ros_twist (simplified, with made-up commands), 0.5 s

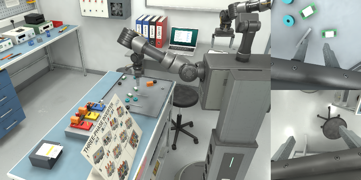R 456 -2 348, 0 0 -100, 0 100 0, 110. L 346 572 96, -1 1 -100, 98 18 -1, 38. Base. Camera -999 424 928, 83 10 -55, 10 -99 -3

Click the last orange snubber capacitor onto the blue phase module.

right_twist: {linear: {x: 0.000, y: 0.000, z: 0.000}, angular: {x: 0.00, y: 0.00, z: 0.00}}
right_gripper: {position: 0.110}
left_twist: {linear: {x: 0.179, y: -0.137, z: -0.052}, angular: {x: -0.01, y: 0.00, z: 0.31}}
left_gripper: {position: 0.038}
cmd_vel: {linear: {x: 0.000, y: 0.000}, angular: {z: 0.000}}
